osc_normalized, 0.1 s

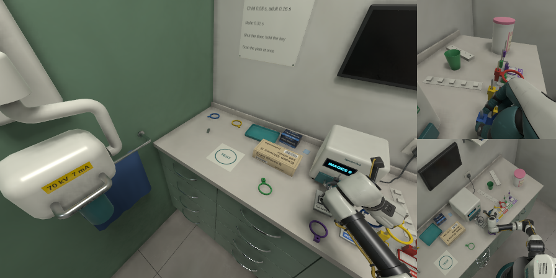R 349 -580 126, 43 -37 -83, -65 -76 0, 5, tips 16 32 124, 16 58 125, 7 45 63, -10 43 56, -22 41 51. Base. Camera 75 -8 669, 77 -2 -64, -3 -100 0

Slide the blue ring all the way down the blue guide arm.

[0.003, -0.002, -0.016, 0.000, 0.000, 0.000, 1.00, 0.000, 0.000, 0.000, 0.000, 0.000, 0.000, 0.000, 0.000, 0.000, 0.000, 0.000, 0.000, 0.000, 0.000, 0.000, 0.000, 0.000, 0.000]
